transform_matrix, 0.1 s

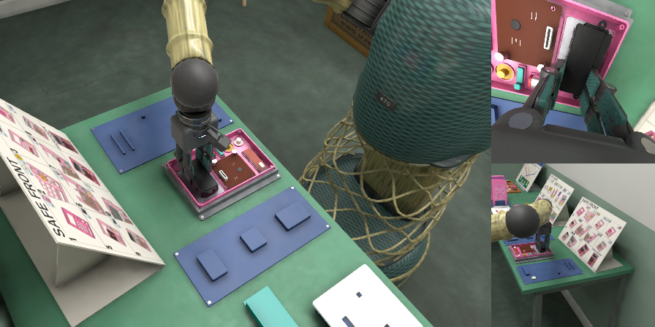R 693 -111 42, 0 0 -100, 100 -3 0, 32. Camera 1017 394 799, -43 -46 -78, -79 60 8
matrix: 0.029 1.000 0.005 0.693 1.000 -0.029 -0.001 -0.111 -0.001 0.005 -1.000 0.042; gripper: 0.032

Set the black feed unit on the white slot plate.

matrix: 0.030 1.000 0.005 0.693 1.000 -0.030 -0.001 -0.110 -0.001 0.005 -1.000 0.043; gripper: 0.042
